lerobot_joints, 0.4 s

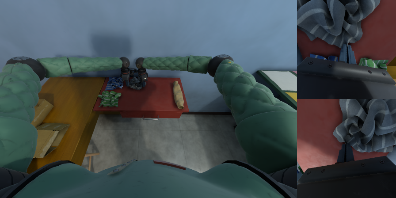R joints 80 18 -99 84 85 -82 -45, 798 46 795, -11 -5 -99, 92 36 -12, 2. L joints 82 39 -102 91 88 -77 -40, 804 191 793, -12 1 -99, -99 5 12, 2. Torso joints 682. Base. Head 0 52. Camera 144 3 1433, 61 0 -79, 0 -100 0
{"right_j1.pos": 79.6, "right_j2.pos": 18.4, "right_j3.pos": -99.0, "right_j4.pos": 83.8, "right_j5.pos": 85.2, "right_j6.pos": -81.5, "right_j7.pos": -45.1, "right_grip.pos": 2, "left_j1.pos": 82.0, "left_j2.pos": 38.7, "left_j3.pos": -102.3, "left_j4.pos": 91.3, "left_j5.pos": 87.8, "left_j6.pos": -77.2, "left_j7.pos": -39.7, "left_grip.pos": 2, "t1.pos": 681.5, "forward.pos": 0.0, "left.pos": 0.0, "turn_left.pos": 0.0, "pan.pos": -0.1, "tilt.pos": 51.6}

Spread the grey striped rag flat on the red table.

{"right_j1.pos": 83.0, "right_j2.pos": 23.0, "right_j3.pos": -97.6, "right_j4.pos": 92.5, "right_j5.pos": 81.5, "right_j6.pos": -79.5, "right_j7.pos": -29.3, "right_grip.pos": 0, "left_j1.pos": 86.2, "left_j2.pos": 41.8, "left_j3.pos": -101.9, "left_j4.pos": 99.0, "left_j5.pos": 83.6, "left_j6.pos": -76.0, "left_j7.pos": -32.2, "left_grip.pos": 0, "t1.pos": 680.7, "forward.pos": 0.0, "left.pos": 0.0, "turn_left.pos": 0.0, "pan.pos": 0.1, "tilt.pos": 51.5}
